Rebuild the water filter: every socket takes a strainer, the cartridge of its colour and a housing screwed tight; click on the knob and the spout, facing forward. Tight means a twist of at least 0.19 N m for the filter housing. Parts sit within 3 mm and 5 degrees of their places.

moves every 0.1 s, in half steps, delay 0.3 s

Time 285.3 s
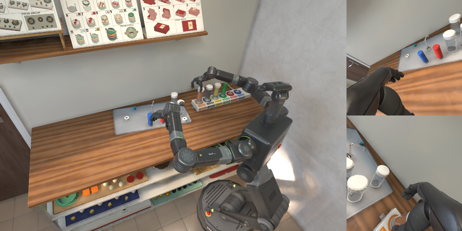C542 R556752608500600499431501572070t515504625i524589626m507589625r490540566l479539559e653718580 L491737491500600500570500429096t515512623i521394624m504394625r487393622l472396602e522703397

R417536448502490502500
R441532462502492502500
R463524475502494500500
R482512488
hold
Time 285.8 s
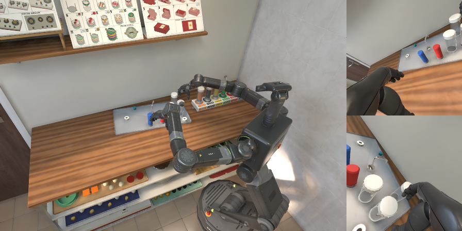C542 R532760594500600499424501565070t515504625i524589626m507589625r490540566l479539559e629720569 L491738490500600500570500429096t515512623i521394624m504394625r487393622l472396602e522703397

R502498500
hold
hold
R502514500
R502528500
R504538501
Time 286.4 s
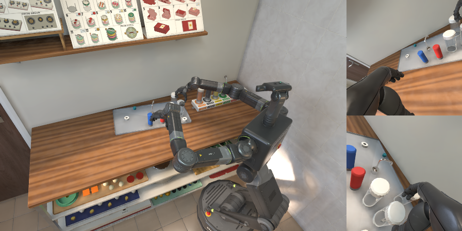C542 R526764590500600500422500563070t515504625i524589626m507589625r490540566l479539559e624722564 L491737491500600500570500429096t515512623i521394624m504394625r487393622l472396602e522703397

R504532501
R504520501
hold
hold
hold
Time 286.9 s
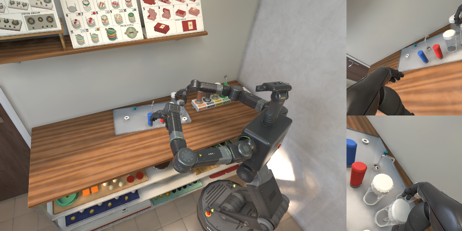C542 R526771591500600500422500563070t515504625i524589626m507589625r490540566l479539559e624725564 L491738491500600500570500429096t515512623i521394624m504394625r487393622l472396602e522703397

hold
hold
R504498501
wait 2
R504498501t500504500i500497500m500495500
hold
Rt500504500m500495500
Rt500504500i500497500m500495500
Ri500497500m500495500
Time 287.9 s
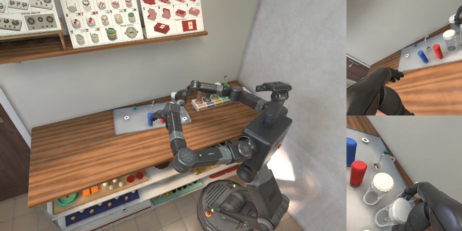C542 R526772591500600500422500563066t515506625i524587626m507586625r490540566l479539559e624726564 L491737491500600500570500429096t515512623i521394624m504394625r487393622l472396602e522703397

Rt499504500i500497500m500495500
Rt499504500i500496500m500495500
Rt500499500i500496500m499500500
Ri500496500
Ri500495500
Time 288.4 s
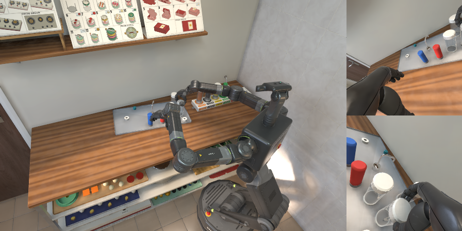C542 R526772591500600500422500563056t515510625i524583626m507580625r490540566l479539559e624726564 L491737491500600500570500429096t515512623i521394624m504394625r487393622l472396602e522703397

Ri500494500
Rt500501500i499498500
Rt500513499i499495499m500494499r500500498l500500499
Rt501525497i499490498m500489498r500500497l500500497
Rt502530495i499485497m500487497r500500497
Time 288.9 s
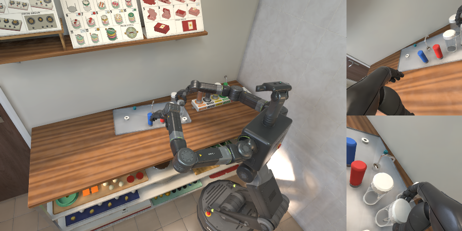C542 R526772591500600500422500563055t515508625i524577626m506580625r490540566l479539559e624726564 L491737491500600500570500429096t515512623i521394624m504394625r487393622l472396602e522703397

Rr500500497l501500497
R506484501t502530494i498483497m500485496r500500497
R511462505r500500497l501501498
R522432511500502502500r500500497l500501498e515464516
R537408519500504500500e526450522
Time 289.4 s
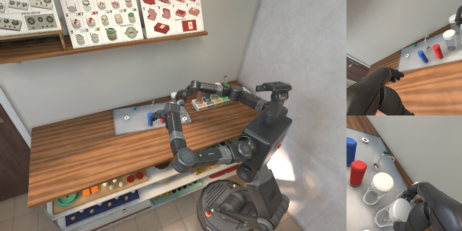C542 R526772591500600500422500563050t515512625i524577626m506577625r490540562l479539556e624726564 L491737491500600500570500429096t515512623i521394624m504394625r487393622l472396602e522703397

R555390531500506500500r500501497l500500498
R571388539500506500500
R582386547500506500500
R587390549500508500500t503530493r500501499l500501499
R589392551498508500500
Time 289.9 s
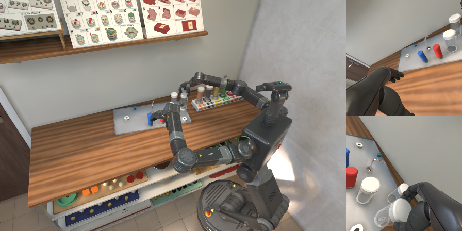C542 R534753596500600500424500565050t515512625i524576626m506577625r490540558l479540553e630717569 L491738491500600500570500429096t515512623i521394624m504394625r487393622l472396602e522703397

R591394551498508500500e555450519
R594402554500508500500t503530494r499501499l500501499e560454516
R604416558500510500500e564460517
R613444564498510500500
R621462571500512500500
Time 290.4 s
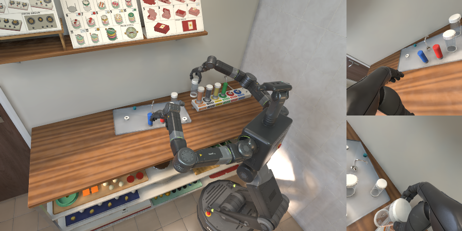C542 R555726608500600500428500570050t515512624i524576626m506577625r490541557l478541552e644706576 L491737491500600500570500429096t515512623i521394624m504394625r487393622l472396602e522703396

R625482571500512500500
R629494574500512498500
R627498572500512500500e579508512
R627498572500512500500e579508506
R625498571500512500500e574506500
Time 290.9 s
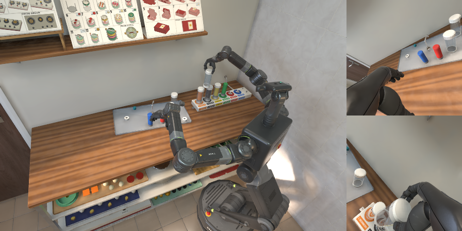C542 R583716625499600500435500576050t516512624i524576626m506577625r490542556l478542551e663702581 L491737491500600500570500429096t515512623i521394624m504394625r487393622l472396602e522704397

R625504571500512500500e566506499
R620510568500512500500
R606524559500510498500
R582528545500508498500
R556528531
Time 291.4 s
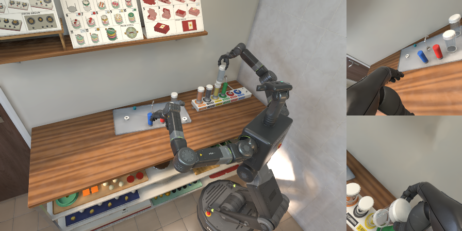C542 R614716644499600500444500583050t516512624i524576626m506577625r490542556l478542551e683704583 L491737491500600500570500429096t515512623i521394624m504394625r487393622l472396602e522703397

R531520517500502500500
R513508505500502500500
hold
hold
R501496496
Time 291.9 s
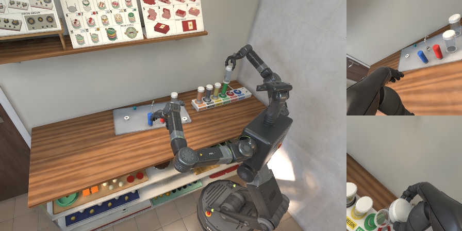C542 R630723653500600499448501585050t516512624i524576626m506577625r490542556l478542551e691708582 L491737491500600500570500429096t515512623i521394624m504394625r487393622l472396602e522703397

hold
hold
R499498496
hold
hold
hold
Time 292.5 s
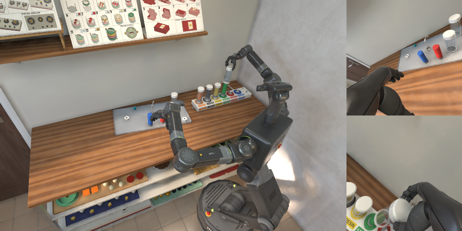C542 R630723653500600500448500586050t516512624i524576626m506577625r490542556l478542551e692708582 L491737491500600500570500429096t515512623i521394624m504394625r487393622l472396602e522703397

R500506500
R498516502
R498528500
R500534498500496500500t501530494r500501500
R502538498500482500500
R502538498500466502500
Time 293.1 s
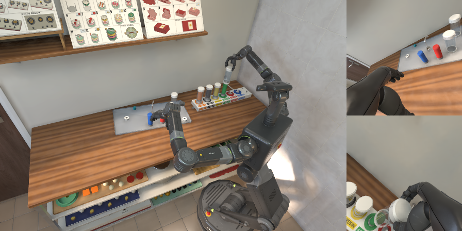C542 R629725653500600500448500585050t516512624i524576626m506577625r490542556l478542551e692709582 L491737491500600500570500429096t515512623i521394624m504394625r487393622l472396602e522703397

R500548498500448502500
R499558496500436500500
R498566498502430500500
R498566498502428500500
R498564498500432502500
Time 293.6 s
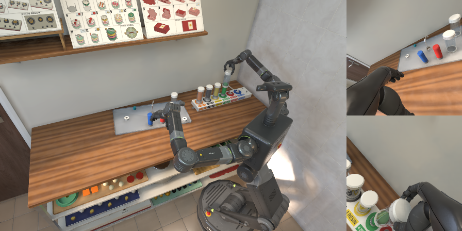C542 R629735653500600499432500573050t515512624i524576626m506577625r490543556l478542551e694714582 L491737491500600500570500429096t515512623i521394624m504394625r487393622l472396602e522703397

R499554496500438500500
R501542496500452500500
R501530496502466500500
R501522496500482500500
R501520496
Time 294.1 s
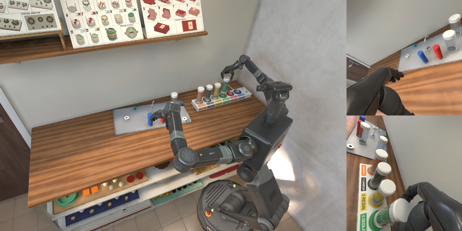C542 R629750653500600499404500529050t515512624i524576626m506577625r490543556l478542551e686720584 L491737491500600500570500429096t515512623i521394624m504394625r487393622l472396602e522703397

R500520498
R502520498
R502512498
hold
hold
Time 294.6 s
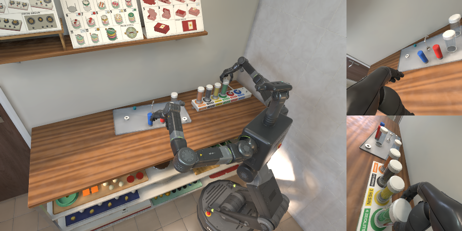C542 R628759653500600499400500508050t515512624i524576626m506577625r490543556l478542551e680721584 L491737491500600500570500429096t515512623i521394624m504394625r487393622l472396602e522703397

hold
hold
R502504502500528498500t501528495i498487497m500489497e551510493
R502504502500558498500t501524497i499488498m500490498
R502504500500580500500t500523497i499489498m500491498
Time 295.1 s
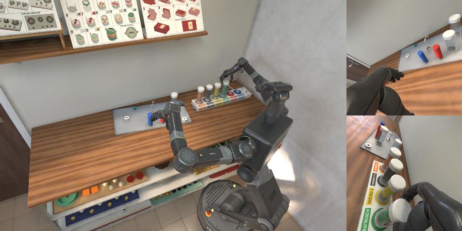C542 R629760653500600499400500508050t516511624i524576626m506576625r490543556l478542551e680722584 L491737491500600500570500429096t515512623i521394624m504394625r487393622l472396602e522703397

R502504500500588500500t499521497i499490498m499492498
R502504498502594500500i498491498
R502504498502596500500t501520498
R502504498500596500500m500493499
R502504498500602500500t502519498i499491499
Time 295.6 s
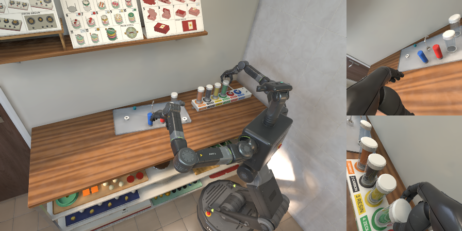C542 R629760653500600499419501558050t515510624i525575625m506576625r490543556l478542551e696724582 L491737491500600500570500429096t515512623i521394624m504394625r487393622l472396602e522703397

R502504498500612500500
R502504498500618500500
R503504497500622500500e412492517
R503504497500624498500
R503504497500626498500t503518498m500491498
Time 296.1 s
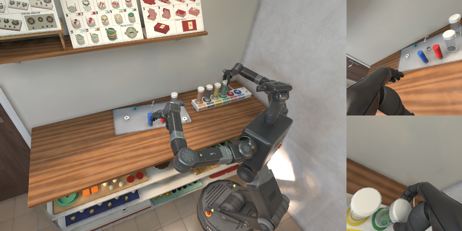C542 R629760653499600500492500600051t514511624i524576625m506577625r490543556l478542551e697723582 L491737491500600500570500429096t515512623i521394624m504394625r487393622l472396602e522703397

R503504497498614498500
R501504496498596498500
R501502496500566498500t503518498m500492498
R501502496500534500500
R500502498500510500500t503518498
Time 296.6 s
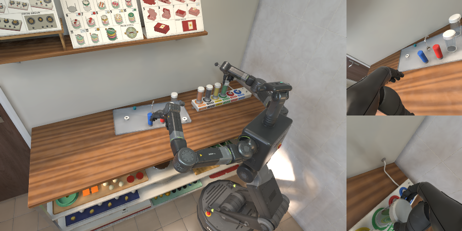C542 R630760653499600500579500561051t514511624i524576625m506577625r490543556l478542551e671721584 L491737491500600500570500429096t515512623i521394624m504394625r487393622l472396602e522703397

hold
hold
R500504498500496500500t502513499i499493499m500494499
R500504498500494500500t500504500i500498500m500498500
R500502498500492500500t500499500i500501500m500501500
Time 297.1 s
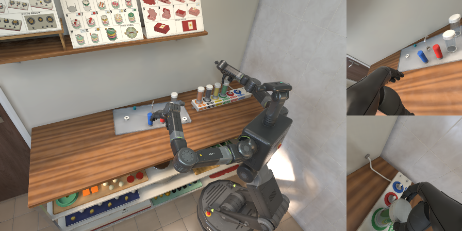C542 R630760653500600500590500543051t515511624i524576626m506577625r490543556l478542551e658720582 L491737491500600500570500429096t515512623i521394624m504394625r487393622l472396602e522704397

R500502498500492502500t499499500i500501500m500501500
R500502500500492502500t499498500i500501500m500502500
R500500498500488500500t499498500i500502500m500502500
R500498498502468500500t500495500i500507500m500506500r500499502l500499501
R502496498502442500500t500498500i499507500l500498504e578506509
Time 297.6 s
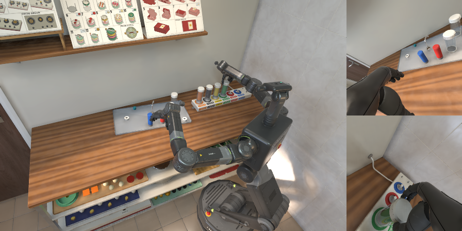C542 R630760653500600500588500547054t516510624i525579626m506579625r490543556l478542551e661720583 L491737491500600500570500429096t515512623i521394624m504394625r487393622l472396602e522704397

R504496501500414500500t500501500i499504500r500498506l501497504
R504496501500394500500t500502500r500499504l501499505
R502498498500384502500e619504492
R500498498500380502500r500500502l500500503
R498496498500384502500r500500502
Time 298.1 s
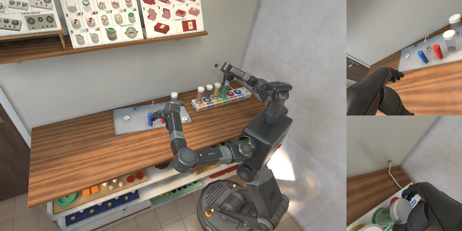C542 R630761653500600500558499581064t515507624i524586626m506585625r490541560l478539555e675722584 L491737491500600500570500429096t515512623i521394624m504394625r487393622l472396602e522703396

R498494500500384502500r500500502l500500502
R500494500500392502500r500500502
R502494500502398502500r500500502l501500501
R500496500502404502500
R500496500502406502500
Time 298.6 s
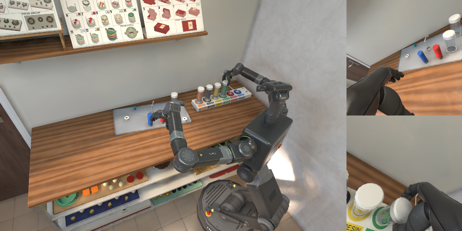C542 R629761652501600499473501596063t515508624i524586626m506585625r490541564l478539559e698723581 L491737491500600500570500429096t515512623i521394624m504394625r487393622l472396602e522703397

R498496500500406502500
R500496500500410502500
R498496498500422500500
R499498496502450500500
R499498496502478500500
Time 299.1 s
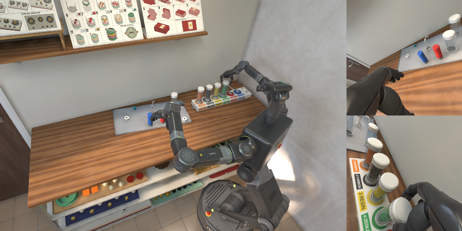C542 R629760653500600499407500537063t515508624i524586626m506585625r490541565l479539560e695725582 L491737491500600500570500429096t515512623i521394624m504394625r487393622l472396602e522703397

Rr500499501
hold
hold
Rt500505500i500496500m501495500
hold
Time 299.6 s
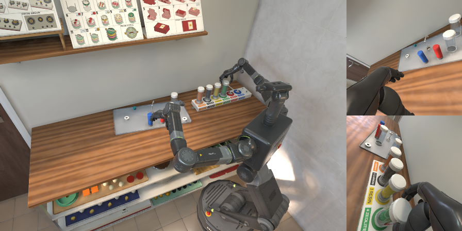C542 R629760653500600500400500508063t515508624i524586626m506585625r490540566l479539560e682723584 L491737491500600500570500429096t515512623i521394624m504394625r487393622l472396602e522703397

Rt500505500i500496500m500495500
Rt500499500i500496500m500495500
Rt500499500i500495500m500495500
Ri500495500m500501500
Rt500505500i500499500m500499500r500500499
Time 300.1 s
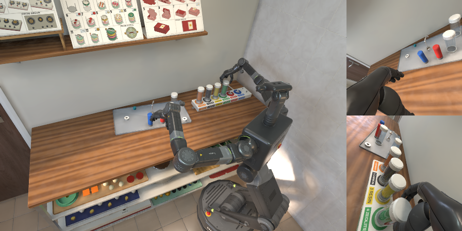C542 R629760653500600500400500509055t515511624i524581626m506580625r490540566l479539560e682723584 L491737491500600500570500429096t515512623i521394624m504394625r487393622l472396602e522703397

Rt500512499i500498499m500496499r500501498l500500498
Rt501518498i499495499m500492498r500500497
Ri499493499r500500497l501500497
R500496498500514500500t501517498i499491499m500491498r500500497e523498499
R500496498500542500500r500500497l501501498
R502496498500568500500r500500497l500500498
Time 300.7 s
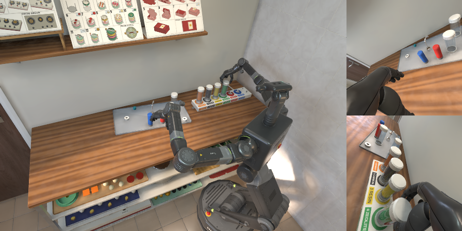C542 R629760653500600500400500509052t515512624i524579625m506579625r490540564l479539558e682723584 L491737491500600500570500429096t515512623i521394624m504394625r487393622l472396602e522703397

R502496498500584500500r500500497l500500498
R502496498500592500500
R500496498500596502500r500501497l500501498
R500498498500596502500
R500498498500598500500
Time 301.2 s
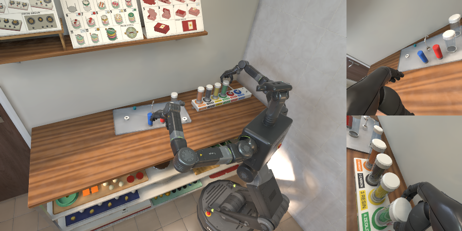C542 R629760653501600500411501546051t515513624i524579625m507578625r490540560l479540554e695724582 L491737491500600500570500429096t515512623i521394624m504394625r487393622l472396602e522703397

R500498498500606500500r500501499l500501498
R500498498500616500500
R500498498500620500500
R500498498500622500500t502517498r499501499
R500498498500624498500e377486511
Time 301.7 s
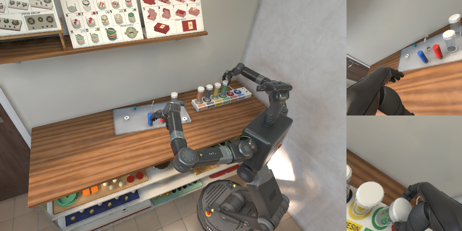C542 R630761653500600500475500597051t515512624i524579625m507578625r490541557l478541552e698723581 L491737491500600500570500429096t515512623i521394624m504394625r487393622l472396602e522703397

R500498498498622498500
R500496498498606498500
R500498498498586500500t505518498r500501500
R501498496500550500500
hold
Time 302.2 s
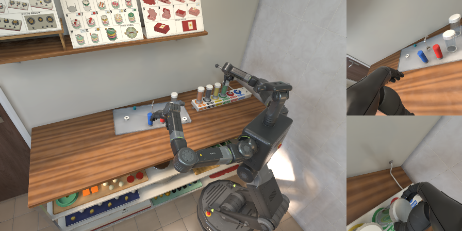C542 R630761653499600501570500572051t513512624i524578625m506578625r490542556l478541551e673722584 L491737491500600500570500429096t515512623i521394624m504394625r487393622l472396602e522703397

hold
Rt505517498i499493499
R500496498498498500500t502508500i499497500m500496500
R500496498498494500500t499500500i500501500m500501500
R500498498498492502500t500499500
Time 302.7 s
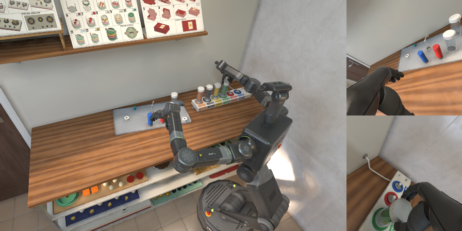C542 R630761653500600501592500539051t514512624i524578625m506578625r490543556l478541551e658720582 L491737491500600500570500429096t515512623i521394624m504394625r487393622l472396602e522703397

R500498498498492502500t500499500i500501500m500502500
R502498498500492502500t500498500i500502500m500502500
R500498498500488500500t500497500i500503500m500503500
R502500498500468500500i500505500m500504500r500500503l501498502
R500498498498442500500t501499500r500499504l500498505
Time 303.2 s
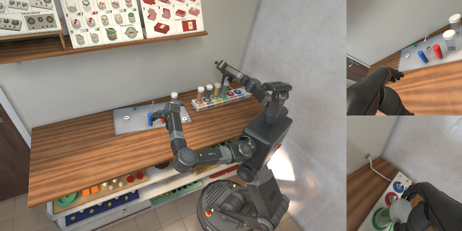C542 R630761653500600500590500543055t514510624i524580625m506580625r490543556l478541551e659720582 L491737491500600500570500429096t515512623i521394624m504394625r487393622l472396602e522703397

R504498499500412500500m500502500r500496505l500499504
R502498498500392502500r500498505l500501504e625504502
R502498498500382502500r500501504l501500504
R500498498498380502500r500501503l501499504
R500498498500382500500r500500502
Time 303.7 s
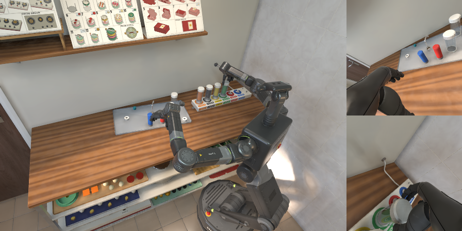C542 R629761653500600500568500574062t514508624i524585625m506585625r490541560l478539555e673723584 L491738491500600500570500429096t515512623i521394624m504394625r487393622l472396602e522703397

R500498500500386502500
R500496500502392502500r500499501
R500496500502398502500
R500496500502402502500
R500496500500404502500
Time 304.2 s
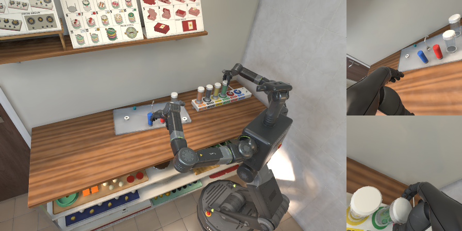C542 R630761653501600499474501597063t515508624i524585625m506585625r490541565l479539559e698724582 L491737491500600500570500429096t515512623i521394624m504394625r487393622l472396602e522703397

R498496500500404502500
R498498498500410502500
R498498498500422500500
R499498496500450500500
R499496496
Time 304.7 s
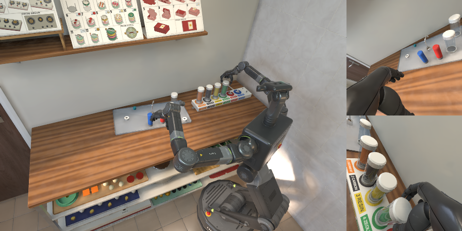C542 R629761653500600499411501545063t515508624i524585625m506585625r490540566l479539560e695725582 L491737491500600500570500429096t515512623i521394624m504394625r487393622l472396602e522703397

hold
R504496499502500500500
hold
hold
Rt500505500i500495500m500495500
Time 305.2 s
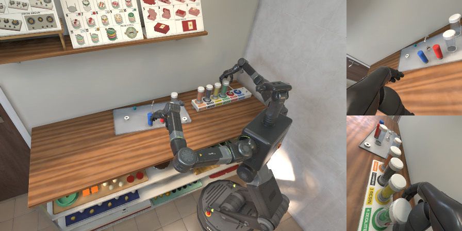C542 R629761653500600499400500510063t515508624i524585625m506585625r490540566l479539560e682723584 L491737491500600500570500429096t515512623i521394624m504394625r487393622l472396602e522703397

hold
Rt500505500i500495500m500495500
Rt500499500i500495500m500495500
Ri500499500m500495500
Rt500502500i500499500m500499500
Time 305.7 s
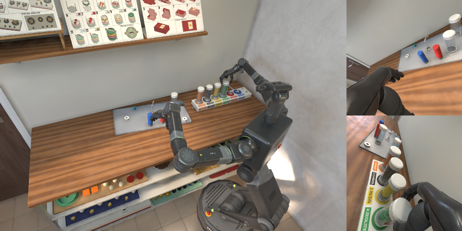C542 R629761653500600500400500509058t515510624i524582626m506582625r490540566l479539560e683723584 L491737491500600500570500429096t515512623i521394624m504394625r487393622l472396602e522703397

Rt501510499i500497499m500498499r500501499l500500499
Rt501516498i499494499m500495498r500500497l501500497
R502498498500512500500t501517498i499492499m500493498e518498500
R500498498500540500500t501517498i499490499m500491498r500500497l501501497
R500496498500568500500r500500497l501500497
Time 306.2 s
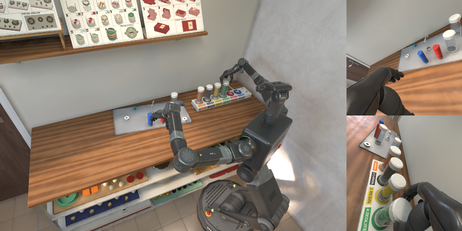C542 R629761653500600500400500510052t515512624i524579625m506578625r490540565l479539559e683723584 L491737491500600500570500429096t515512623i521394624m504394625r487393622l472396602e522703397

R502498498500586500500r500500497l500500498
R502498498500594500500i499491499r500500497l500500498
R501498496500594500500
R500498498500596502500r500501497l500501498
R500498498500598502500
